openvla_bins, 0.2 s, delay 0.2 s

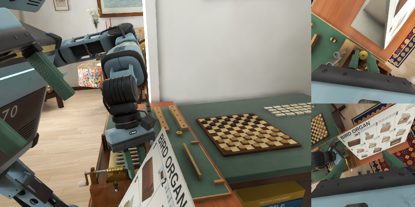R -139 8 246, 54 76 37, -4 46 -89, 110. L -45 172 508, 19 98 12, -87 22 -45, 23. Base. Camera 453, -5 -93 -36

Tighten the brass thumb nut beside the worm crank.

128 128 128 128 128 128 255 128 128 128 126 96 116 88 128 128 128
